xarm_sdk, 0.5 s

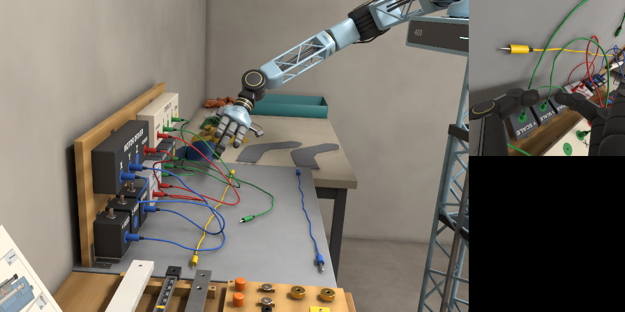R 659 -293 74, 50 51 -70, -7 83 56, 23, tips 0 -24 158, 30 123 159, 0 22 160, -30 123 159. Base. Camera 880 1143 529, -18 -94 -30, -98 18 4
arm.set_servo_cartesian([658.9, -292.6, 74.3, 141.2, 26.5, 164.9])
arm.set_gripper_position(131)
arm.move_thumb(0.0, -24.2, 157.7)
arm.move_index(30.3, 123.0, 158.6)
arm.move_middle(0.0, 22.4, 160.2)
arm.move_ring(-30.3, 122.8, 158.8)
base.move(0.0, 0.0, 0.0)

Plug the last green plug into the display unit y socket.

arm.set_servo_cartesian([643.7, -273.1, 65.0, 141.5, 25.7, 174.3])
arm.move_thumb(0.0, -24.1, 157.8)
arm.move_index(30.3, 124.9, 156.8)
arm.move_middle(0.0, 22.2, 160.9)
arm.move_ring(-30.3, 125.6, 156.1)
base.move(0.1, 0.0, 0.0)
